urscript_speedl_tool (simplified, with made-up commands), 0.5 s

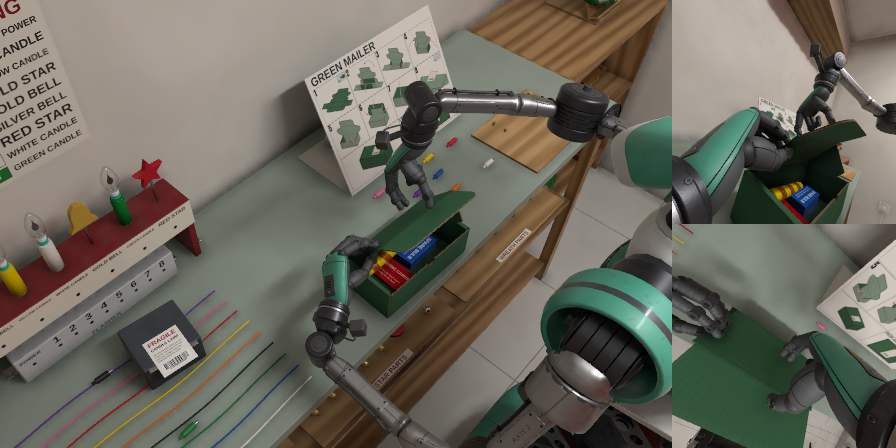R 154 962 867, 38 80 -47, -58 60 55, 62, tips 15 8 124, 23 85 125, 6 85 125, -10 40 66, -22 39 59. L 69 996 771, 71 20 68, 45 62 -65, 0, tips 16 -43 124, 22 -57 125, 5 -57 122, -11 -57 120, -27 -57 109. Base. Camera 1142, 0 76 64, 100 0 0

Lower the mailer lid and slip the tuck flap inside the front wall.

right: speedl(in_tool([0.129, 0.002, 0.017, 0.14, -0.07, 0.05]), a=5)
right: rq_move(91)
right: set_thumb([0.000, 0.000, 0.000])
right: set_index([0.000, 0.000, 0.000])
right: set_middle([0.000, 0.000, 0.000])
right: set_ring([0.000, 0.000, 0.000])
right: set_little([0.000, 0.000, 0.000])
left: speedl(in_tool([0.000, 0.000, 0.000, 0.00, 0.00, 0.00]), a=5)
left: rq_move(255)
left: set_thumb([0.000, 0.000, 0.000])
left: set_index([0.000, 0.000, 0.000])
left: set_middle([0.000, 0.000, 0.000])
left: set_ring([0.000, 0.000, 0.000])
left: set_little([0.000, 0.000, 0.000])
set_base([0.000, 0.000, 0.000])
